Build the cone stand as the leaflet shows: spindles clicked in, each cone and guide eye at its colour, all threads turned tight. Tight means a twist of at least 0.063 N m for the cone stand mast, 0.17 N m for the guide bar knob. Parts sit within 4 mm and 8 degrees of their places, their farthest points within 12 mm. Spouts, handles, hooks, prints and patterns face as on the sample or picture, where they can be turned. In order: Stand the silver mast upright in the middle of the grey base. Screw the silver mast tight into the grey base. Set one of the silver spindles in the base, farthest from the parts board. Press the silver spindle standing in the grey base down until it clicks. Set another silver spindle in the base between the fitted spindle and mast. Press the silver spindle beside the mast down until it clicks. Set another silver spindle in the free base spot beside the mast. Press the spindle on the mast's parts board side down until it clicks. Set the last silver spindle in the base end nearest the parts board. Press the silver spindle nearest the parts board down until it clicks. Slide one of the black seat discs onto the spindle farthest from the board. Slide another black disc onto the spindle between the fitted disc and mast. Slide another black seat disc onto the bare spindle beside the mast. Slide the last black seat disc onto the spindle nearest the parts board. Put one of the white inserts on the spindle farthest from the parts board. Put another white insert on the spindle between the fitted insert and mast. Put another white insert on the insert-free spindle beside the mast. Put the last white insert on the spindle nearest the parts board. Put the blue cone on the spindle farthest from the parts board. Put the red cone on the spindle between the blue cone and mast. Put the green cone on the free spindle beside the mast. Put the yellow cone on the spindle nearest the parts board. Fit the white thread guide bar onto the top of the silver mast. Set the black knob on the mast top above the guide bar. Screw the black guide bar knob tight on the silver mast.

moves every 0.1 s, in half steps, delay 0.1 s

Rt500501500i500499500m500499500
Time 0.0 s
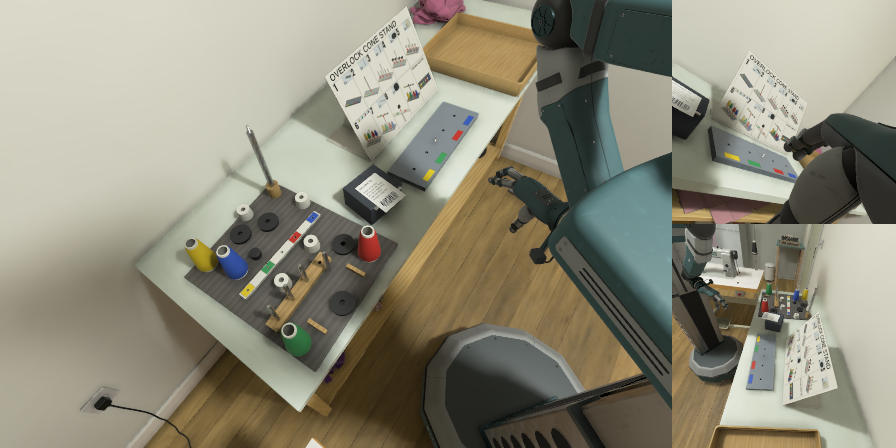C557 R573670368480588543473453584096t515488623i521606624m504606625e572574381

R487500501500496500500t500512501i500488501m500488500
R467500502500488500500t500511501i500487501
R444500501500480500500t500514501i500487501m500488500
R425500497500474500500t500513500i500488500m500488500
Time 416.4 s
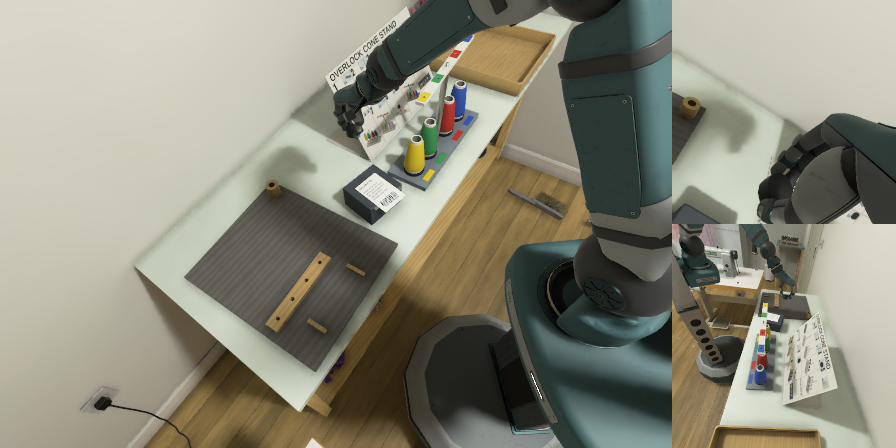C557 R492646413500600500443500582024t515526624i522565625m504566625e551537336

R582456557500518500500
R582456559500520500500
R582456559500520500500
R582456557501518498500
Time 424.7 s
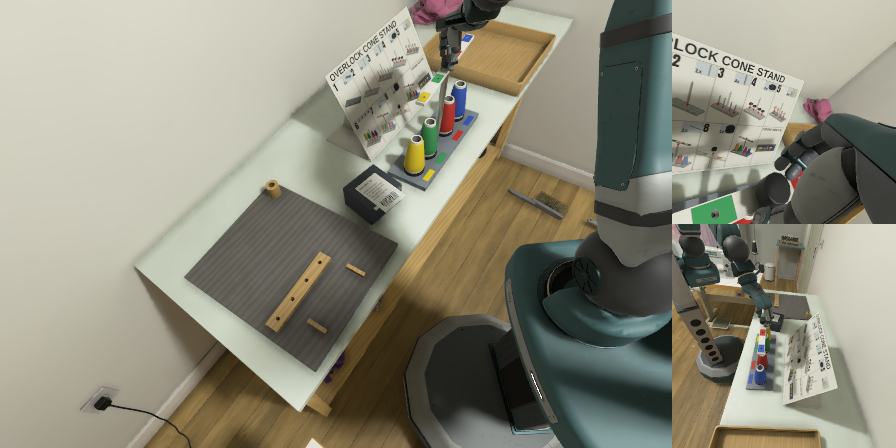C557 R551636455497600500490500600042t515518625i521575625m504575625e570542350

hold
hold
R516500502500504500500
R528500510500506500500
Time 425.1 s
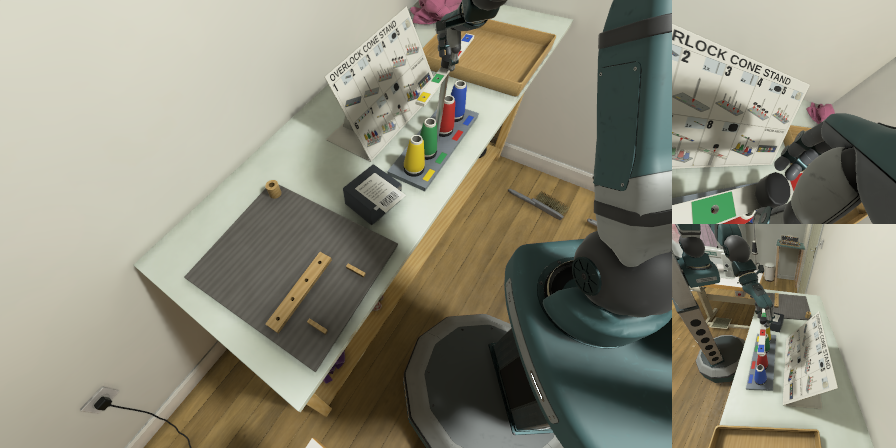C557 R551637455500600500486500599042t515518625i521575625m504575625e570542350

R525500523500506500500
R513502530
R486502513500498500500
R464500488500492500500
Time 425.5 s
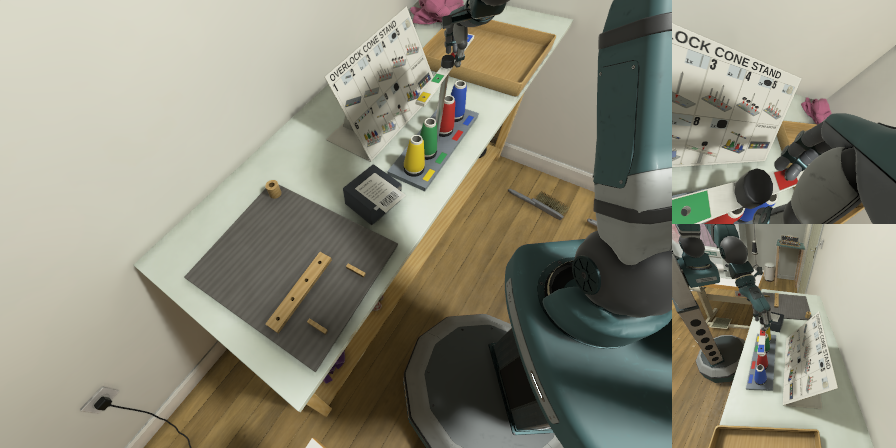C557 R556637459500600500489500599042t515518625i521575625m504575625e571544353

R449498489500490500500t502501500
R447498498500492500500t505503500
R466500479500494500500t505505500
R494500451t503505499
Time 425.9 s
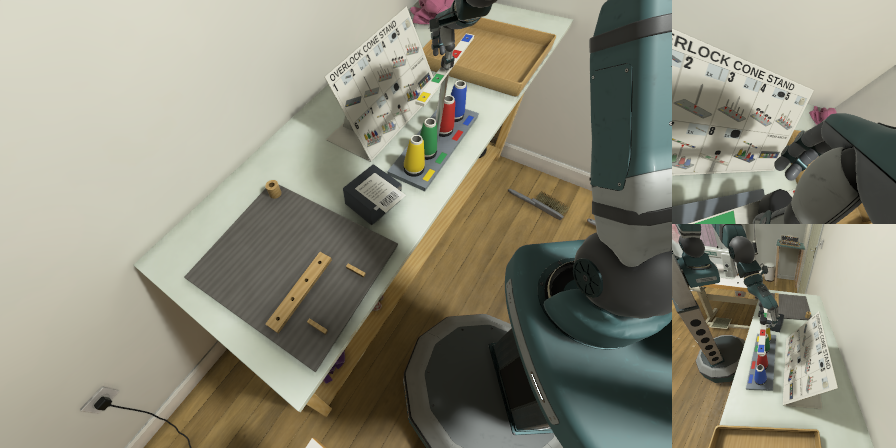C557 R547637458500600500483500599044t514515625i521575625m504575625e568544353

R521498462502504501500t500501500
R539498492500508500500
R549504509498510499500
R553502510500510500500m500496499
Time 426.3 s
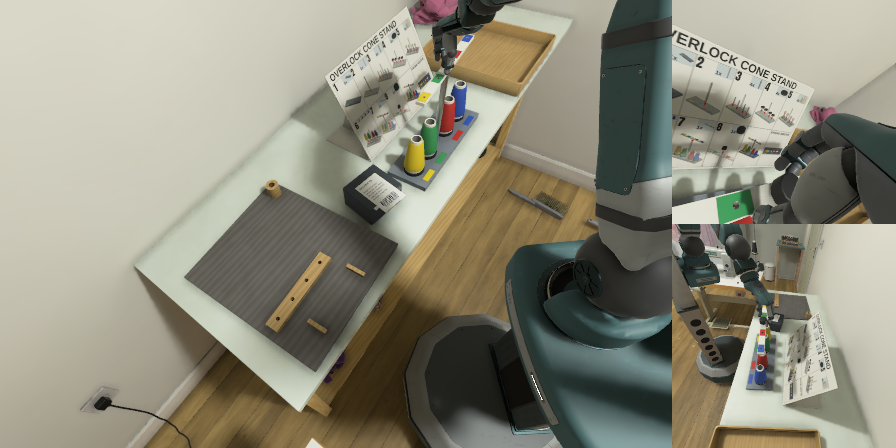C557 R549637452500600500485500599042t516519625i521575625m504578626e569540348

R533498530500506500500
R507498552m501500500
R479504532500496500500
R460502495500492500500m500501500
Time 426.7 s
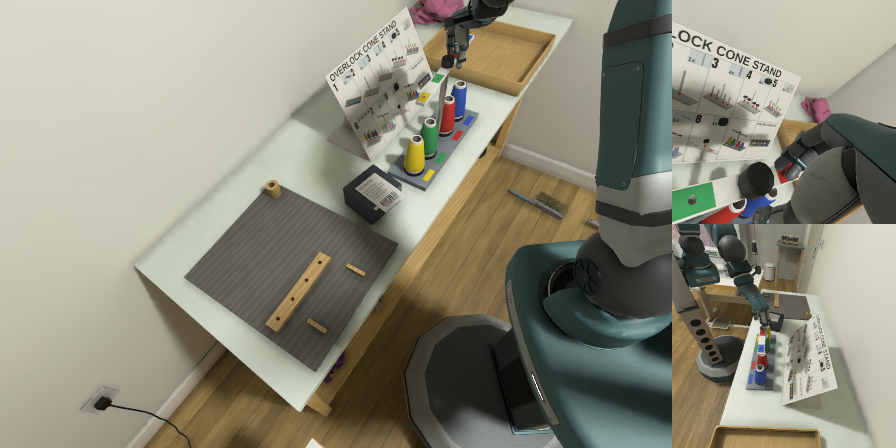C557 R556637458500600500489500599041t516519625i521575626m504575625e571543353

R449496489502492501500
R447498498502492501500
R466502481500494500500t504505499
R496502451
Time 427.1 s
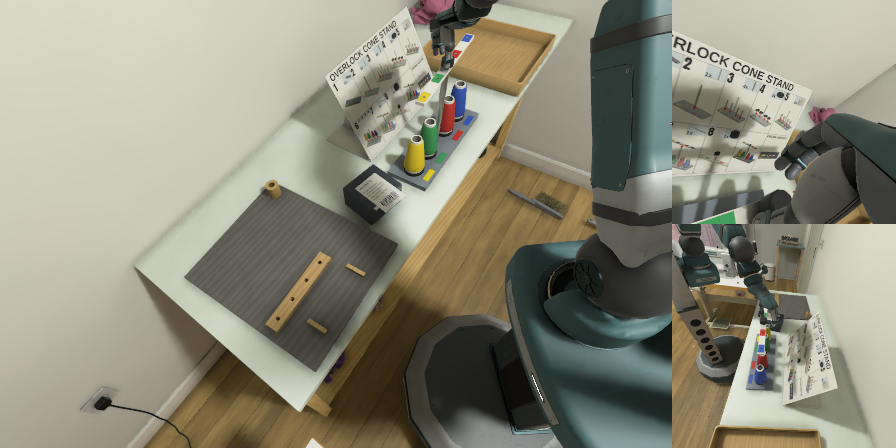C557 R546637458500600500483500599045t514516625i521575626m504576625e568544353

R523496461500502500500t500501500
R540498490500508500500
R549504509500510500500m500498500
R551502510500510500500m500496499
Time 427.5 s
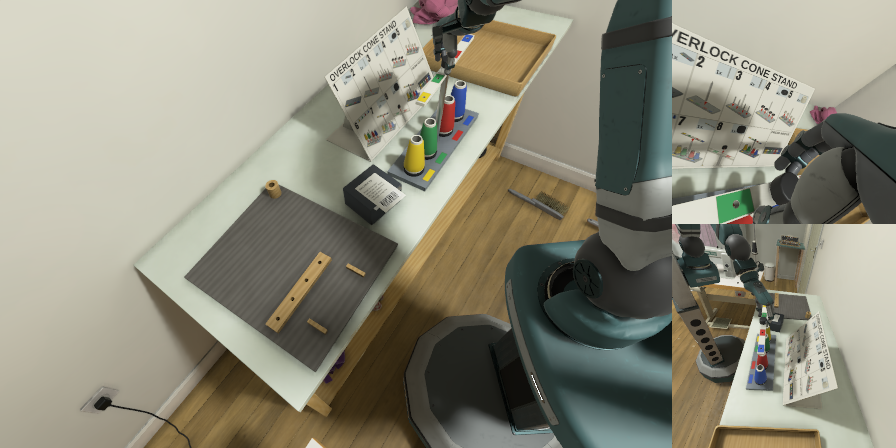C557 R549637452500600500485500599043t516519624i521575626m504579626e569540348

R532498529
R507498552
R481502532498498499500
R461502498500494500500
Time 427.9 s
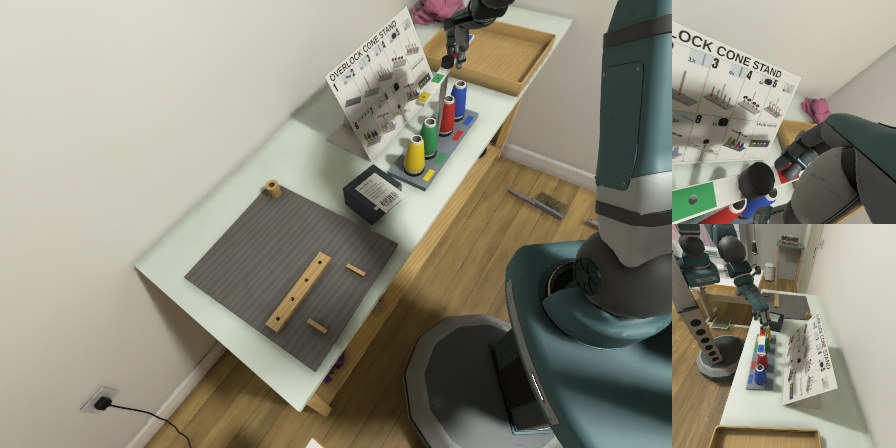C557 R556637458500600500489500599041t515519625i521575626m504575625e571543352

R449498489502490501500t502501500
R447500496500490500500t505503500
R466502481500494500500t505505500
R494500453
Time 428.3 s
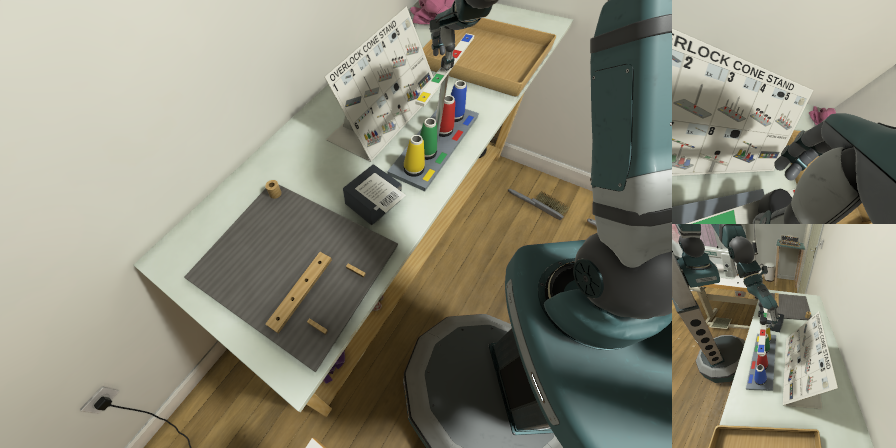C557 R547637458500600500483500599044t514516625i521575626m504575625e568544353

R521496460502504501500t500501500
R540498490500508500500
R549504509498510499500m500499500
R552502508498510499500m499497500
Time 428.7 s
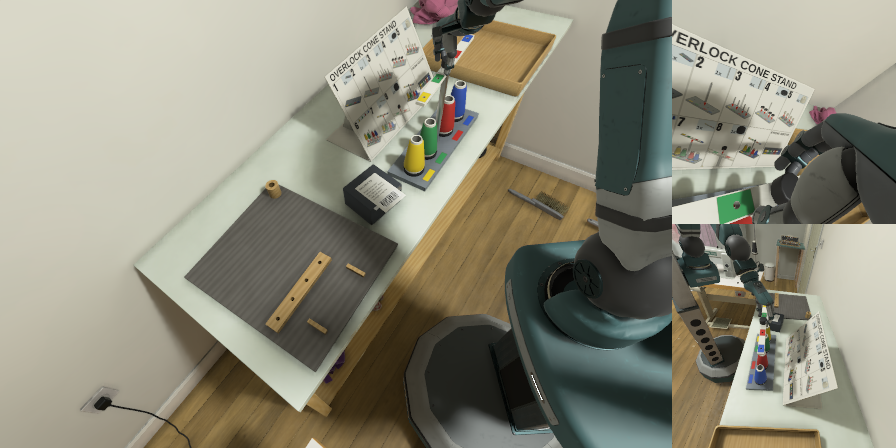C557 R549637452500600501485499599043t516519625i521575626m505578625e569540348

R528498510
R501498519500500500500
R479500515500496500500
R472496503500494500500
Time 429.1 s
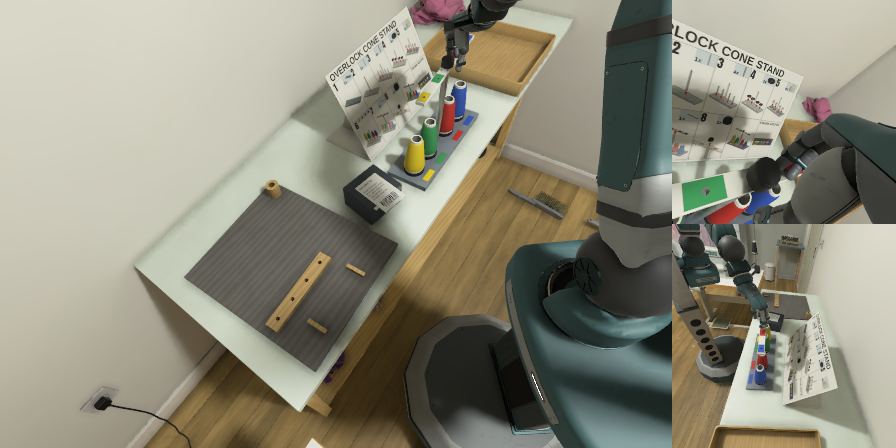C557 R555637455500600500489500599041t516519625i521575626m504575625e571542350

R481496495
hold
hold
hold
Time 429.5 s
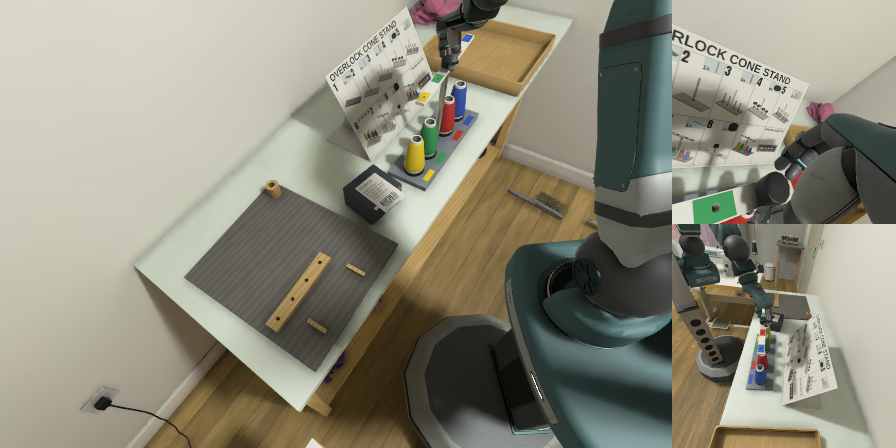C557 R551637455500600500486500599041t516519625i521575626m504575625e570542350

R514500502500502500500
R527502509500504500500
R526502526500504500500
R514502533
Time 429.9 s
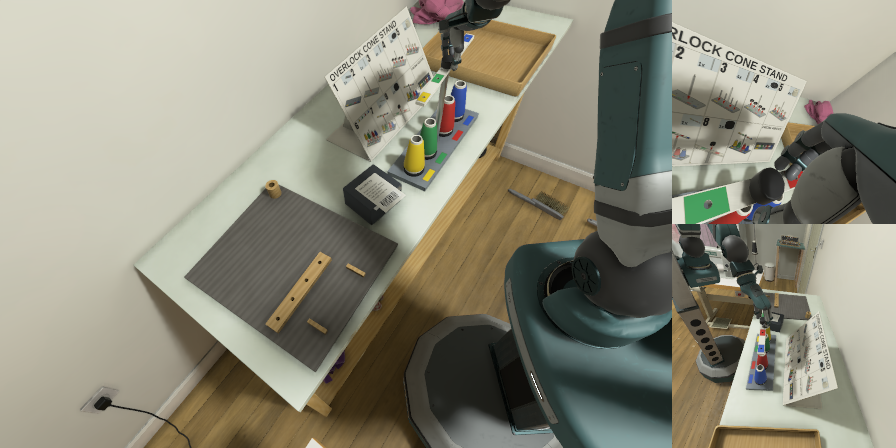C557 R554637456500600500488500599041t516519625i521575626m504575625e570542351

R486500513500498500500
R462500488500494500500
R449498490502492501500
R447500498502492501500t505503500
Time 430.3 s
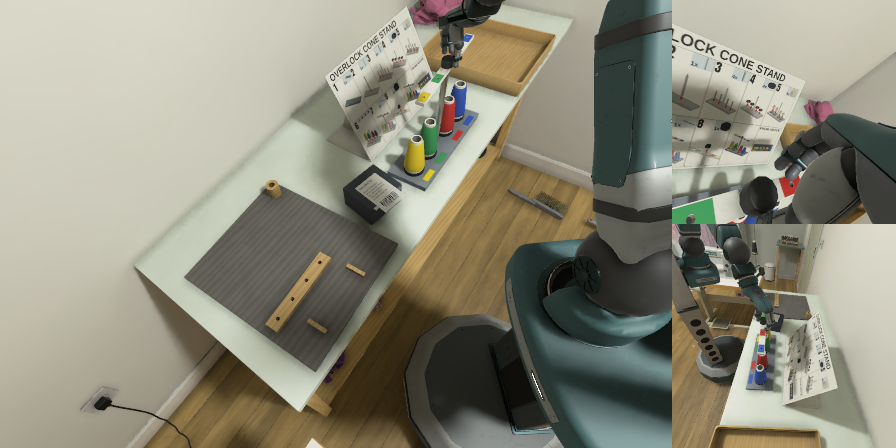C557 R552637458500600499487501599045t511515625i521575626m504575625e570544353

R466502479500494500500t505506500
R495502449t503505499
R522496458500502500500t500501500
R540498490500508500500
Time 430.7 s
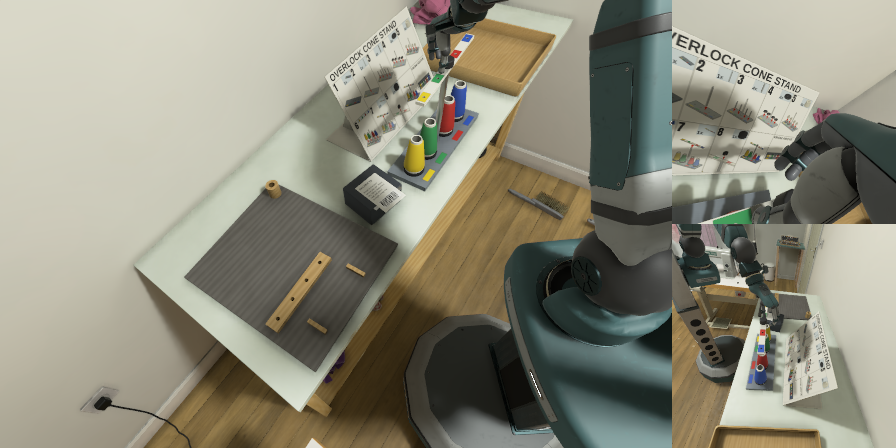C557 R546637453500600500482500598041t516519625i521575626m504575625e568541349

R549502509500510500500m500497499
R553502510500510500500m500495499
R533498530
R508500554m501500500
